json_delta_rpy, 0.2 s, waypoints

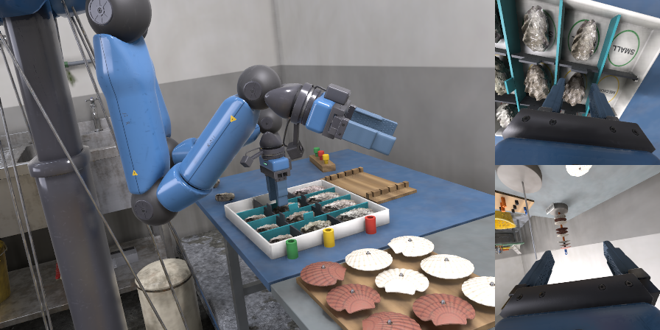R 459 -452 327, 77 -47 -43, 52 85 0, 94. L 405 70 63, 0 0 -100, -16 99 0, 46. Base. Camera 104 -1099 501, 18 95 -26, 97 -22 -13

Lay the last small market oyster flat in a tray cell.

{"right": {"position": {"x": -0.1, "y": 0.1, "z": 0.0}}, "left": {"position": {"x": -12.8, "y": 28.4, "z": 25.7}, "rotation": {"roll": 0.0, "pitch": 0.0, "yaw": -2.0}, "grip": 0.66}, "base": {"forward": -0.2, "left": 0.0, "turn_left": 0.0}}
